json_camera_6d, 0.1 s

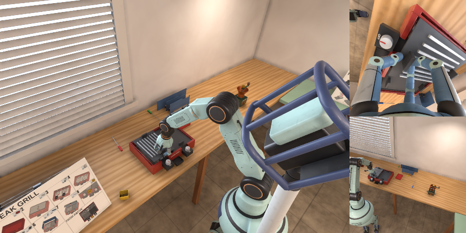R -72 208 1272, -16 68 72, -65 -62 44, 16, tips 0 -20 147, 6 12 141, -6 12 141. Base. Camera 1103, 4 -77 -64
{"arm": {"position": [-0.072, 0.208, 1.272], "rotation": [-0.740, 0.399, -0.541, -0.654, -0.616, 0.440], "gripper": 0.016, "thumb": [0.000, -0.020, 0.147], "index": [0.006, 0.012, 0.141], "middle": [-0.006, 0.012, 0.141]}, "base": [0.000, 0.000, 0.000]}

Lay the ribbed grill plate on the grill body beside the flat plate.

{"arm": {"position": [-0.073, 0.217, 1.281], "rotation": [-0.744, 0.396, -0.538, -0.650, -0.617, 0.444], "gripper": 0.001, "thumb": [0.000, 0.007, 0.131], "index": [-0.010, -0.006, 0.126], "middle": [0.010, -0.006, 0.126]}, "base": [0.000, 0.000, 0.000]}
